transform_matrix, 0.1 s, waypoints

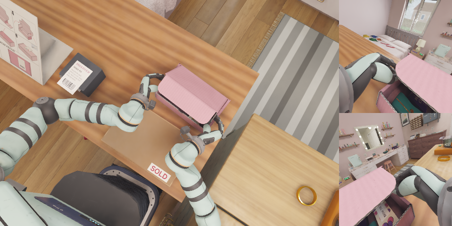R 538 -222 110, 85 26 -47, 30 -95 1, 0, tips 14 34 104, 16 48 106, 3 46 106. L 581 -7 109, 68 -57 -46, -65 -76 -2, 0, tips 15 -34 103, 21 -49 106, 3 -46 104. Base. Camera 274 -161 976, 23 9 -97, 45 -89 2
right matrix: 0.440 0.304 0.845 0.538 0.152 -0.952 0.264 -0.222 0.885 0.013 -0.465 0.110; gripper: 0.000; thumb: 0.014 0.034 0.104; index: 0.016 0.048 0.106; middle: 0.003 0.046 0.106
left matrix: 0.341 -0.650 0.680 0.581 -0.313 -0.760 -0.569 -0.007 0.886 -0.019 -0.462 0.109; gripper: 0.000; thumb: 0.015 -0.034 0.103; index: 0.021 -0.049 0.106; middle: 0.003 -0.046 0.104
base: 0.000 0.000 0.000

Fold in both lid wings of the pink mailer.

right matrix: 0.467 0.319 0.825 0.540 0.153 -0.948 0.280 -0.219 0.871 -0.005 -0.491 0.105; thumb: 0.014 0.033 0.104; index: 0.016 0.049 0.106; middle: 0.003 0.047 0.106
left matrix: 0.366 -0.660 0.656 0.582 -0.327 -0.751 -0.573 -0.009 0.871 -0.005 -0.490 0.105; thumb: 0.016 -0.047 0.098; index: 0.017 -0.034 0.101; middle: 0.003 -0.043 0.103
